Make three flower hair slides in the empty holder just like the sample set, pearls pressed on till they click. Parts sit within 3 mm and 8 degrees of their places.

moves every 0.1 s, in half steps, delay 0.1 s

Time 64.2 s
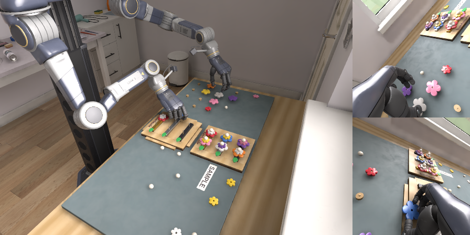C536 R499645450514599510566499425022t516520606i517571607m506544572r490540564l479539558e425608405 L546629488500600500434500575048t515485624i524422626m506422625r490459566l478461559e485575572

R498482498t500503499i500497499m500500497r500500497
R498466496500496500500t500502499i500497499m500500497l500500498
R496456492500478500500r500501498l500501498
R495452484500462500500l500501499
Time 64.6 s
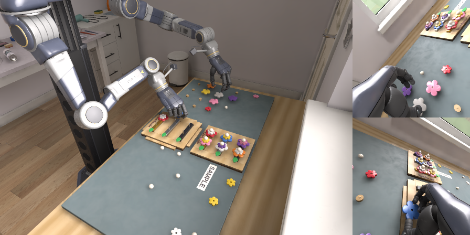C536 R499640449513599511568499427022t516521606i517572608m506544568r490540561l479539555e425608403 L546630488500600500434500575048t515485624i524422626m506422625r490459566l478461559e485575572

R495458478502450500500e469492450
R495466476502442500500e463488442
R493474476500440500500e463486442
R493478476500440500500e467482444
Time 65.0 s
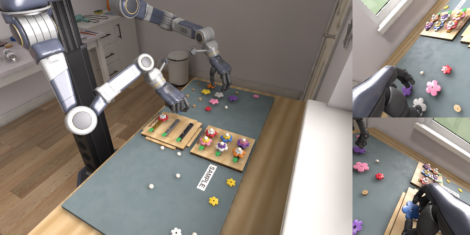C536 R498632445508598516591499459022t516521606i517572608m506544568r490541560l479540554e417606391 L546629488500600500434500575048t515485624i524422626m506422625r490459566l478461559e485574572

R495480476500438500500e473474442
R495482476500438500500e482466441
R495484476500440500500e487460443
R495488478500442500500e495456448
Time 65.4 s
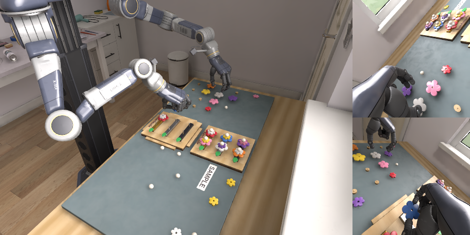C536 R497628440500599517600499504022t516521606i517572608m506544568r490541560l479540554e413598379 L546630488500600500434500575048t515485624i524422626m506422625r490459566l478461559e485574572

R495490480502448500500e499460458
R495494484502456500500e502468470
R497506490500472498500e501484484
R496516498500488500500
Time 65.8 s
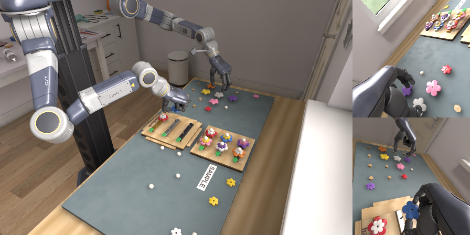C536 R497626435494599516592499539022t516521606i517572608m506544568r490541560l479540554e413592372 L546629488500600500434500575048t515485624i524422626m506422625r490459566l478461559e485575572

R496512500
hold
hold
hold
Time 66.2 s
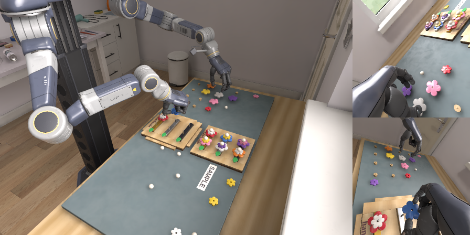C536 R497628435493598516591499541022t516521606i517572608m506544568r490541560l479540554e413592372 L546629488500600500434500575048t515485624i524422626m506422625r490459566l478461559e485575572

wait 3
R494518506504498496500 L492500492500494500500
R489536509506498494500 L489502485500486500500
R492540506 L483504475500480500500
R496532502 L482504471500474500500
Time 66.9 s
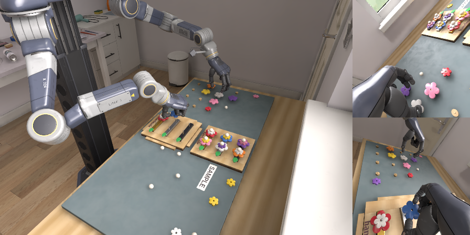C536 R496635437495598519591496542022t516521606i517572608m506544568r490541560l479540554e409596374 L544630485500600500427500568048t515485624i524422626m506422625r490459566l478461559e485577570

R498522500 L480506469500472500500
R498514498 L484508471500474498500
R498508500 L489514481498484498500
R498504500 L492518492498492500500
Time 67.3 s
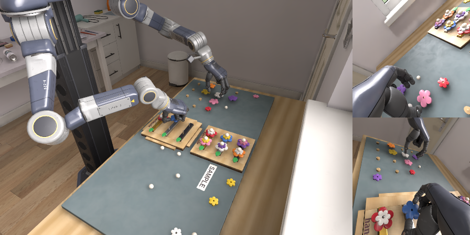C536 R496638437496598519591496542022t516521606i517572608m506544568r490541560l479540554e408597376 L541632479500600500416500555048t515485624i524422626m506422625r490459566l478461559e485584565

L496512498
Le504496498
hold
hold
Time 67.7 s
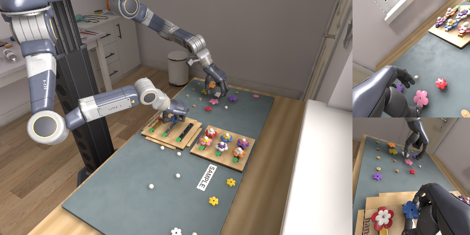C536 R496639437496598519591496542022t516521606i517572608m506544568r490541560l479540554e408597376 L541634479500600499415500553048t515485624i524422626m506422625r490459566l478461559e485584565

hold
R498508500 L496510500
R498516502 L496522500502500498500
R498516500 L498530502
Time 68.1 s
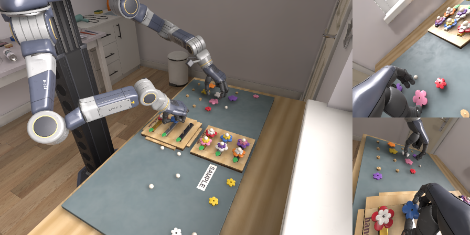C536 R496641437495598519591496542022t516521606i517572608m506544568r490541560l479540554e407598376 L540637479500600500415500553048t515485624i524422626m506422625r490459566l478461559e484586564

R498512500t500501500m500500499 L498532502t500496500i500505500m500504500
R498506500500498500500i500499500m500500499 L498528500t500495500m500505500
Rt500499500i500501500m500500501 L498520500t500495500i500505500m500505500
R498498500t500498500i500502500m500500501 Lt500496500i500506500m500505500
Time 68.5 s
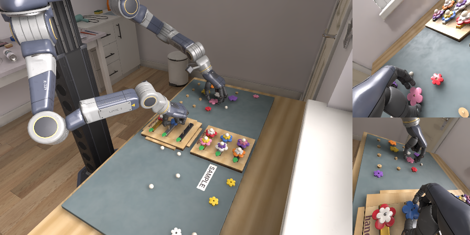C536 R496642437495598519590496543023t516521607i517572608m506544567r490541560l479540554e407598377 L541643479500600500415500553039t515480624i524426626m506426625r490459566l478461559e483588563

R498494500t499496500i500504500 L498502500t500497500i500505500m500505500
R498480500500502500500t499496500i499504500 Lt500501500i500501500m500502500
R498468496t500503500i500497500m500500506r500499506l500499505 Lt500496499i499501499m500501499r500500499
R506468472500506500500t500503499i500497499e501484482 Lt501491499i499503499m500502499r500500497l500500497
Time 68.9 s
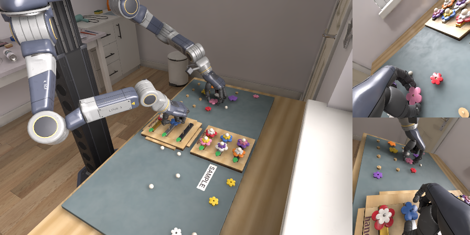C536 R496639436495598519591496542027t516517607i516575608m506544569r490540561l479540555e408598376 L541643479501600500415500553036t515480624i524429625m506429625r490459566l478461559e482589563

R515476443500512500500t501506499i501494499m500500502r500500502l500499502e495482480 L498496500l501500497
R523482419500516500500t500501500i500499500m500500502r500501502l500500502e491482481 L498482500i500504499m500504499r500500497
R526488407500518500500t500501500i500498500m500499500r500501500l501500500e491484481 L494468498500498500500t500492499i500505499m500505499r500500497l501499498
R526492405500520500500t501500500i500500501m500500502r500500502l500500501e493484484 L479456487500496500500l501499498e512490499
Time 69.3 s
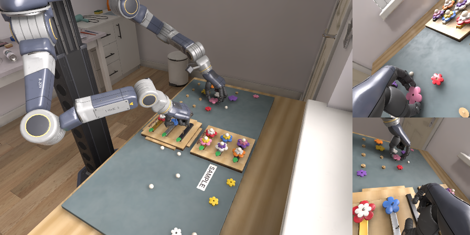C536 R501635420497598519595497532021t516521606i517571607m506543574r490540565l479539559e406594371 L540640478500600500415500553034t515478624i524429625m506429625r490460562l479460556e483588564

R528494404498520500500i500498500 L460452474500494500500r500500497l500500498e515496489
R528494404498520500500t501501500i500501500 L440454460500492500500m500504499r500500497l500500498e513510477
R526496403498520500500 L427462449500490500500e516522463
R526498403500520500500i500501500 L423468445500488500500r500499497l500499498e519524449
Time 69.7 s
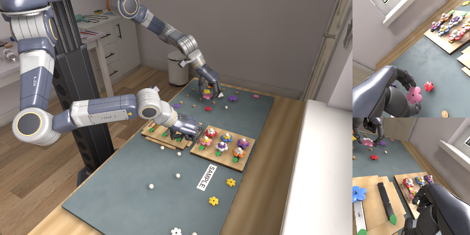C536 R507634399500598519599497517020t517522606i517571607m506544574r490540566l478539559e406590368 L529630470500600500412500548034t515478624i524430625m506429625r490460559l479460554e486589559

R528498404500520500500 L419474445500486500500e522526439
R528498406498520500500 L417478445500486500500e522526429
R528500406498518500500 L419482445500488500500r500499499l500499499
R528500406498520500500 L419484445500488500500
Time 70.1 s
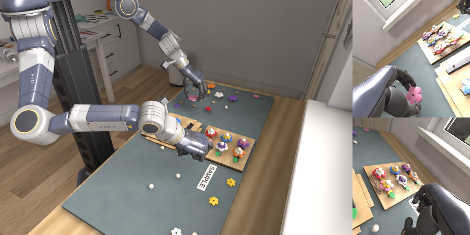C536 R514634378502598518600498502020t517523606i517571608m506544574r490540566l478539559e409586366 L511625458500600500408500539034t515478624i524430625m506429625r490459557l478459552e490595544

R526502405498520502500 L417486443500488500500
R526504407498520500500 L415488443500488500500r499499499l500500499e512516395
R525506411498520500500 L417490445500488500500e507510392
R523508421498516500500 L417492445500488502500e495508391
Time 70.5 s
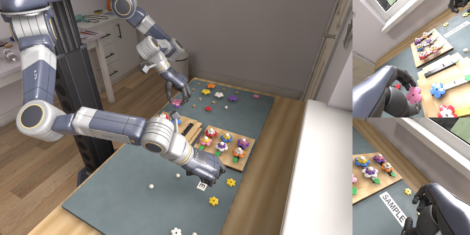C536 R520635357504598517599499487020t517523606i517571608m506544574r490540566l478539559e416582366 L494623445501600500404501529034t515478624i524430625m506429625r490458556l478458551e492600522

R520512437498512500500 L419496445500488502500e494498393
R510518463500508500500 L427500451500490500500e532452398
R503520486 L440504460500492500500e558414405
R500514500498502500500 L467512478e540432442
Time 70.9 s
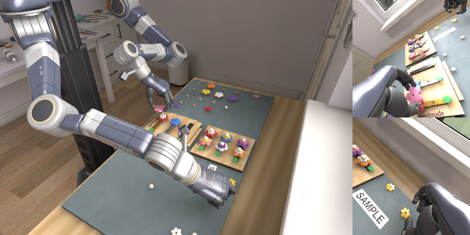C536 R523639347505598518598499481020t517523606i517571608m506544574r490540566l478539559e422580367 L478623434501600501402501521034t515478624i524430625m506429625r490457556l478458551e498590499

L486518495e517472483
L496514504e506494500
R498498504
hold
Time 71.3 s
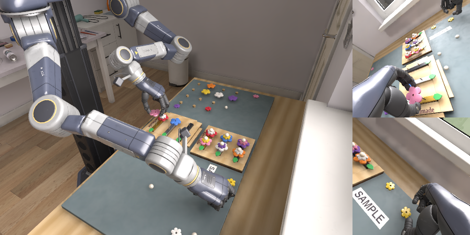C536 R523640348505598517598499481020t517523606i517571608m506544574r490540566l478539559e422581367 L477626434500600501402500521034t515478624i524430625m506429625r490457556l478458551e500587497

hold
R498498502
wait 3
R500496504
R502496506
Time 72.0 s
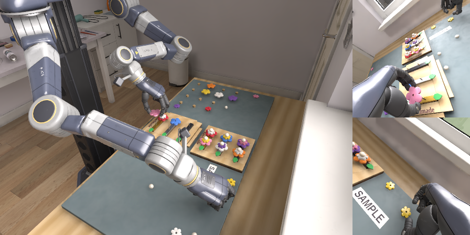C536 R523640347505598517598499481020t517523606i517571608m506544574r490540566l478539559e422581367 L477626434500600501402500521034t515478624i524430625m506429625r490457556l478458551e500587497

L500500504
hold
L500498502
hold
R500502502 L498508500500498500500
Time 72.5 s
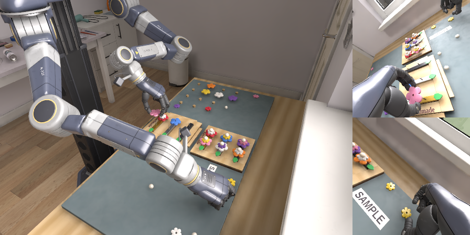C536 R524640348505598517598499481020t517523606i517571608m506544574r490540566l478539559e422581367 L477626434500600501402500521034t515478624i524430625m506429625r490457556l478458551e500587497

R502512502 L496528498504496500500
R504524504500498500500 L496538498504496500500
R504532504 L498538500
R502532504t500508500i501492500 L498528502
